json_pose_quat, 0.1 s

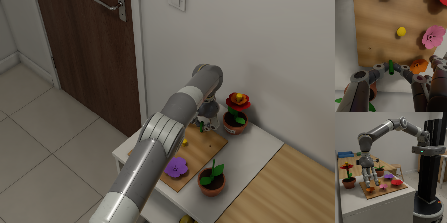R 810 165 59, 7 7 -99, -4 100 7, 7, tips 0 -17 176, 30 105 171, 0 13 178, -30 105 171. Base. Camera -111 -392 1337, 52 41 -75, 61 -79 -1
{"arm": {"position": [0.810, 0.165, 0.059], "rotation": [0.036, -0.018, 0.999, 0.037], "gripper": 0.007, "thumb": [0.000, -0.017, 0.176], "index": [0.030, 0.105, 0.171], "middle": [0.000, 0.013, 0.178], "ring": [-0.030, 0.105, 0.171]}, "base": [0.000, 0.000, 0.000]}

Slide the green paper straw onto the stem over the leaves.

{"arm": {"position": [0.808, 0.164, 0.097], "rotation": [0.035, -0.018, 0.999, 0.037], "gripper": 0.000, "thumb": [0.000, -0.012, 0.174], "index": [0.030, 0.100, 0.174], "middle": [0.000, 0.006, 0.175], "ring": [-0.030, 0.100, 0.174]}}
